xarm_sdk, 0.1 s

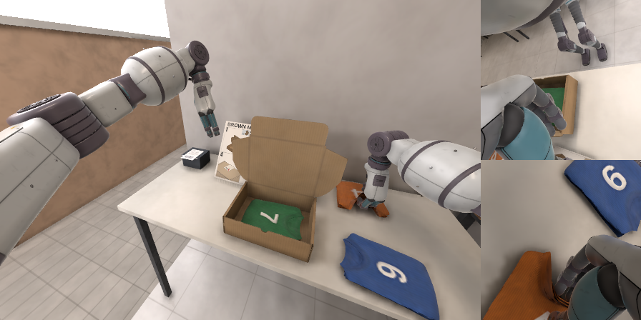R 940 -296 63, 62 -2 -78, -78 3 -62, 25, tips 22 35 153, 30 80 154, 5 81 154. L 873 339 306, 35 -3 -94, 79 55 27, 44, tips 21 -26 153, 30 -90 154, 6 -90 155. Base. Head 17 29. Camera 242 26 547, 84 25 -49, 29 -96 0
right.set_servo_cartesian([940.4, -295.9, 62.8, -141.4, 0.5, -92.1])
right.set_gripper_position(178)
right.move_thumb(21.5, 35.3, 153.1)
right.move_index(29.8, 80.4, 154.2)
right.move_middle(5.5, 80.8, 154.4)
left.set_servo_cartesian([873.3, 338.9, 306.1, 163.9, 12.6, 121.6])
left.set_gripper_position(317)
left.move_thumb(21.4, -25.6, 153.0)
left.move_index(30.0, -90.4, 154.5)
left.move_middle(6.1, -90.4, 154.6)
base.move(0.0, 0.0, 0.0)
head.move(16.7, 29.2)

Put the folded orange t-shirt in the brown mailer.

right.set_servo_cartesian([941.7, -296.2, 58.8, -143.3, 0.4, -92.7])
right.set_gripper_position(144)
right.move_thumb(21.5, 38.3, 153.1)
right.move_index(29.8, 77.1, 154.0)
right.move_middle(5.5, 78.1, 154.4)
left.set_servo_cartesian([873.0, 338.6, 306.3, 164.0, 12.6, 121.6])
left.set_gripper_position(315)
left.move_thumb(21.5, -25.4, 153.0)
base.move(0.1, 0.1, 0.0)
